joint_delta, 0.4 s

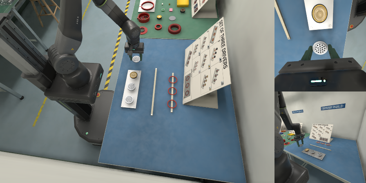R joints -41 41 111 0 28 131, 384 198 64, 0 0 -100, -100 -1 0, 53. Torso joints 493. Base. Camera 551 -449 840, -14 46 -88, 99 13 -9

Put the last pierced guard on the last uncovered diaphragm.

R606482569495450399494 B500500500
